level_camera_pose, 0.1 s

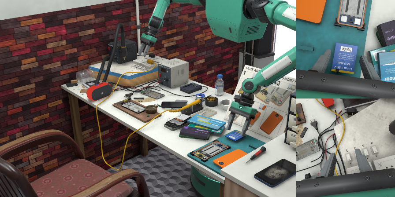R -64 684 2251, -43 86 -26, -51 1 86, 45. L 360 821 1474, -34 90 -27, -62 0 78, 68. Base. Camera 872, -2 40 92, 100 4 0
R484671813457586474449501586045 L590705619466590473438500578068 B500500500

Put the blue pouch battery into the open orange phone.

L590708619466590473438500578068
